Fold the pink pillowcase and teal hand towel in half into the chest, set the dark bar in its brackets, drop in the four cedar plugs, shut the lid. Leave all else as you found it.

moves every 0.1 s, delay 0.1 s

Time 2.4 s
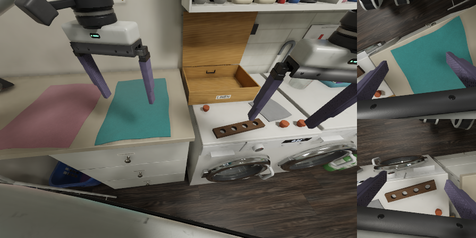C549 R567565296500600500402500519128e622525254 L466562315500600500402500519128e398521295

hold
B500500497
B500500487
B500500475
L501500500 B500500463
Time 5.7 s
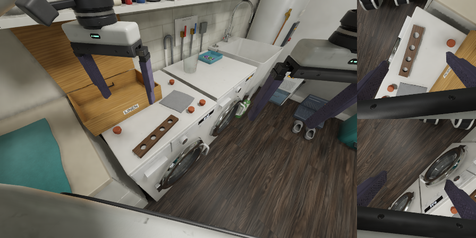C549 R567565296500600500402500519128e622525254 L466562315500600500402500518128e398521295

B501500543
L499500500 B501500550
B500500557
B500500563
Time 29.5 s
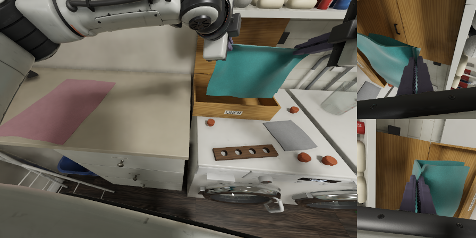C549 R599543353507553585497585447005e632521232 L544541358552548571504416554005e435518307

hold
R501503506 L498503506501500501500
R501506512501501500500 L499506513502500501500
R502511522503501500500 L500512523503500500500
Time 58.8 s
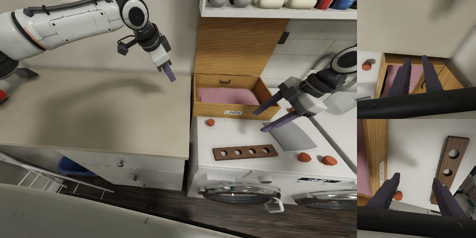C549 R582601321466594507500508400072e627525247 L492573367528586542457472586024e410525303

R478520459495496510500e510514483 L449477497499484501500
R481516465496496509500 L450478496499484501500
R487511475496497506500 L454480496500485501500
R492507485497498504500 L460482497500487501500e485493486
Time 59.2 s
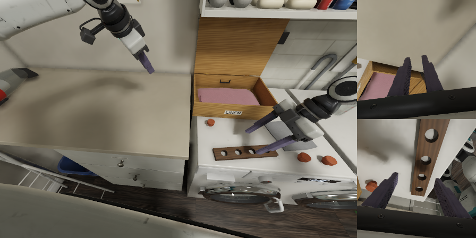C549 R573609304453588498506501400080e632532238 L470563365516586548437472572024e398522295

R496504493 L471487499499490501500e491492490
L482492499499494501500
L492497500500497501500
hold
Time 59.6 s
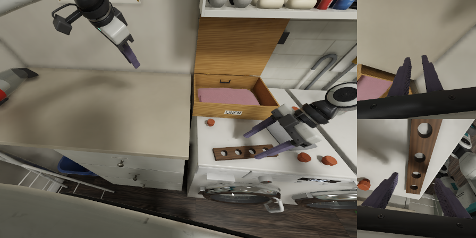C549 R572611302451587496507500400080e632533237 L458558364509587549428471564024e392519290

L500500500
hold
hold
R499503501
R499508501500501500497
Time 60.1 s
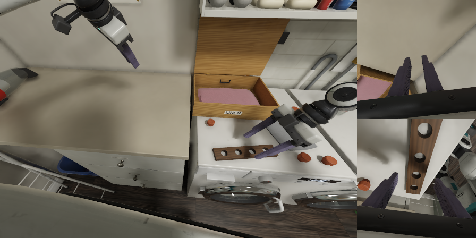C549 R572611302451587496507499400080e632533237 L458558364509587549428471563024e393519290

R499515500501501501500
R499520500
R499521500
R499519501500500500497
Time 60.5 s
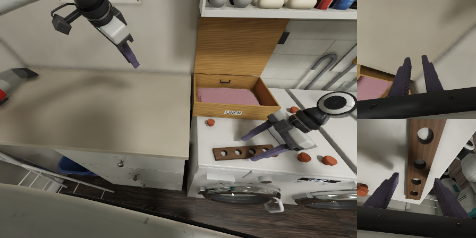C549 R571619302450586497506500400077e632536238 L458558364509587549428471563024e392519290

R500514500
R500508500e499498502
R500504500e499496502
Re500499500
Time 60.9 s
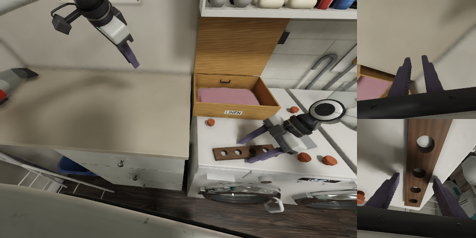C549 R571623302450586497506500400074e632537239 L458558364509587549428471563024e392519290

hold
hold
R500500500500500500465
hold
hold
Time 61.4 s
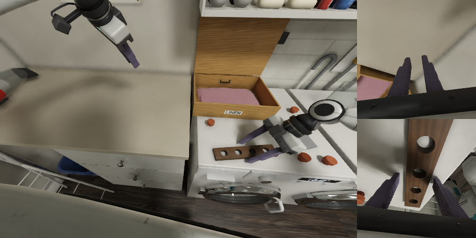C549 R571623302450586497506500400074e632537240 L458558364509587549428471563024e393519290

hold
hold
hold
R500499500
R500496500
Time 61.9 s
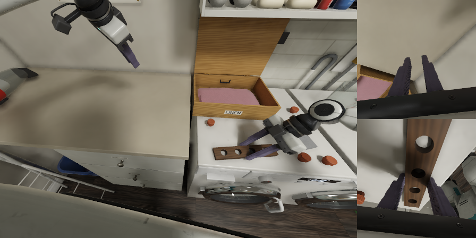C549 R571623302450586497506500400049e632537240 L458558364509587549428471563024e393519290

R500491500
R500484501500501500500
R500477502500502500500
R500473505501506500500
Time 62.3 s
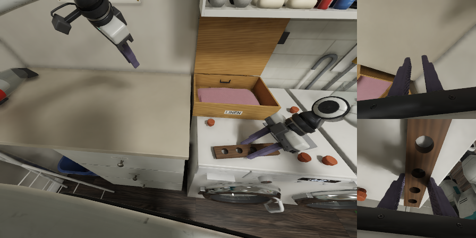C549 R571619302450586498505500400049e632536238 L458558364509587549428471563024e393519290

R499470508501509501500
R499469512501513502500
R500471514501516502500e502490490
R501472516502517502500
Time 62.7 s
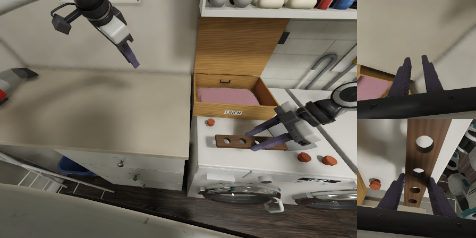C549 R571607306449586506492502400049e633533234 L458558364509587549428471563024e393519290

R500473517502517502500
R500476520502517502500
R500481523502517502500
R500488527502517502500
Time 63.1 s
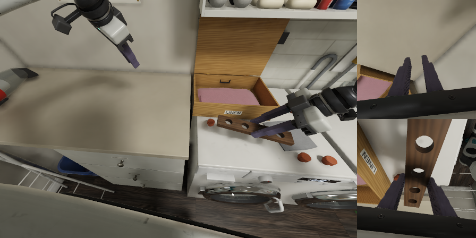C549 R571595314451584522465504406049e634529230 L458558364509587549428471563024e393519290

R500493531502517502500
R501495533502517502500e494491514
R501496533502517502500e493489515
R501497533502517502500
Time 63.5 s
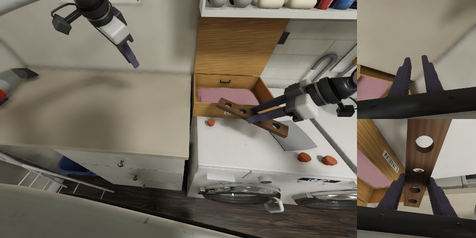C549 R571591327456582536442505419049e632527235 L458558364508587549428471563024e392519290

R501498533502518501500
R501497533502518501500
R501497533503517502500
R502497533503517502500e486487520
